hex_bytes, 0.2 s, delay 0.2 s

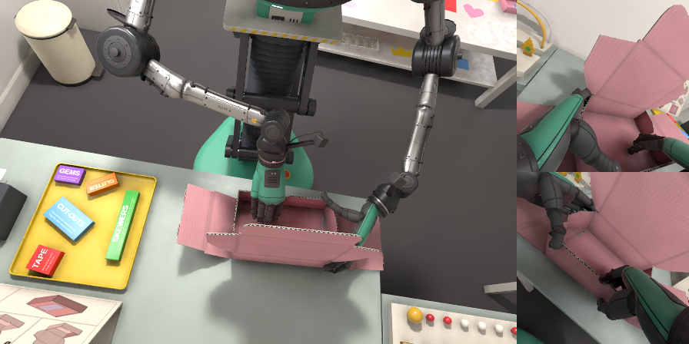R 107 741 276, 0 99 11, 2 11 -99, 39, tips 14 43 122, 21 97 126, 1 97 124, -13 99 122, -27 97 106. L 217 708 185, -93 37 5, 2 -8 100, 96, tips 22 37 106, 21 -129 108, 4 -130 108, -12 -129 106, -30 -125 84. Base. Camera 1524, 9 90 42, 99 -10 0

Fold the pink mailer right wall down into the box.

8057EB7508008008000008076D28097FB8807B88198A37C27FE8467DF8018547C68008008008008008000007F27FD7FE80B80D7FD8008008008057F37F1800800800800800800
